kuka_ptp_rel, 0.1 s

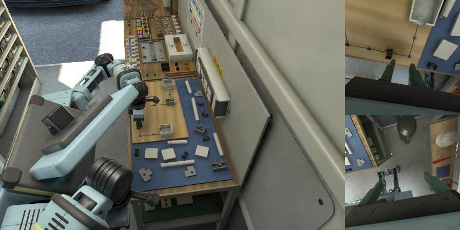R joints 28 130 49 113 -36 103 -130, 331 -278 339, 0 0 -100, 0 -100 0, 110. L joints 133 67 -85 132 105 -99 66, 371 282 92, -8 1 -100, -2 -100 0, 38. Torso joints 295. Base. Camera 417 -559 1009, 10 69 -72, 99 -13 1

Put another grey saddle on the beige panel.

R: PTP_REL {A1 0.06, A2 0.11, A3 0.08, A4 -0.30, A5 0.07, A6 0.19, A7 -0.10}
L: PTP_REL {A1 0.40, A2 -4.80, A3 -0.71, A4 -2.03, A5 2.30, A6 0.13, A7 2.07}
SET_torso({t1 -1.7})
